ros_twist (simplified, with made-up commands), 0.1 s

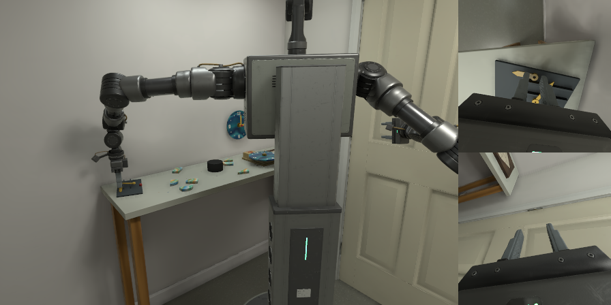R 310 -479 234, 97 16 -17, 17 3 99, 48. L 246 734 31, 0 0 -100, 95 31 0, 22. Base. Camera -994 247 504, 96 -1 -26, -1 -100 -2

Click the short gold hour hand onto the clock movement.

right_twist: {linear: {x: 0.000, y: 0.000, z: 0.000}, angular: {x: 0.00, y: 0.00, z: 0.00}}
right_gripper: {position: 0.048}
left_twist: {linear: {x: 0.001, y: 0.001, z: -0.018}, angular: {x: 0.00, y: 0.00, z: 0.00}}
left_gripper: {position: 0.022}
cmd_vel: {linear: {x: 0.000, y: 0.000}, angular: {z: 0.00}}
